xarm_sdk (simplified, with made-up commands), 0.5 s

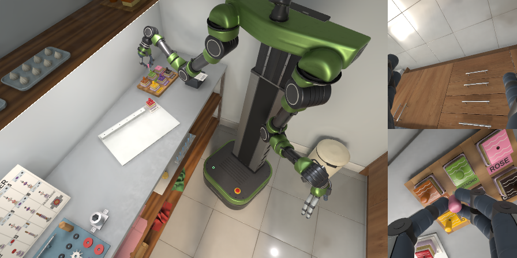R 204 -788 156, -2 -3 -100, -98 18 1, 6, tips 0 -12 146, 12 12 147, -12 11 147. L 174 520 95, 21 37 -90, -97 16 -16, 126, tips 0 75 145, 12 -74 147, -12 -74 147. Base. Camera 773 397 1119, -37 -46 -81, -75 66 -3
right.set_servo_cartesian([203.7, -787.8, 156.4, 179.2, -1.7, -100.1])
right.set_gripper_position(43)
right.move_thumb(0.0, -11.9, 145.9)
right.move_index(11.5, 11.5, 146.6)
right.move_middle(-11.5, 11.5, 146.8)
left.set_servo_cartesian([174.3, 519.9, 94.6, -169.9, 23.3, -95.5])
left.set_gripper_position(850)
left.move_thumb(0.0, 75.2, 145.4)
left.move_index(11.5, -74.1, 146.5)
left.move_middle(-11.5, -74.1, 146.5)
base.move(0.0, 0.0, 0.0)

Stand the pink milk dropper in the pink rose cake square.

right.set_servo_cartesian([108.1, -829.0, 130.7, 179.0, -1.9, -100.1])
right.set_gripper_position(0)
right.move_thumb(0.0, -7.7, 144.2)
right.move_index(11.5, 7.7, 144.9)
right.move_middle(-11.5, 7.4, 145.2)
left.set_servo_cartesian([173.9, 519.9, 94.7, -170.0, 23.2, -95.5])
